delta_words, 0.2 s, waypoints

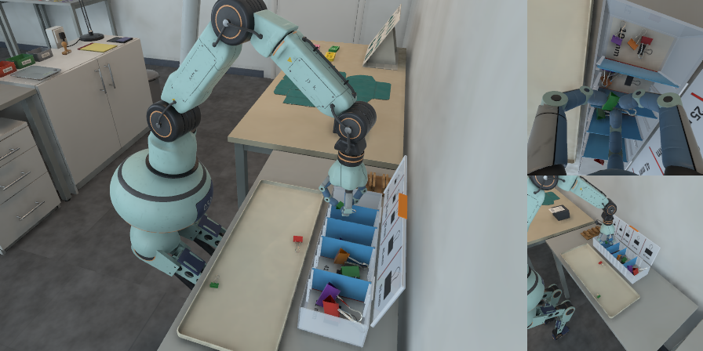R 204 625 719, 1 100 0, 84 -1 -55, 18, tips 0 -21 133, 12 8 131, -13 8 131. Base. Camera 714, 0 59 81, 100 0 0

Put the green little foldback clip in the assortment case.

R up 10 open 16t500493500i510505501m490505501 B500500500
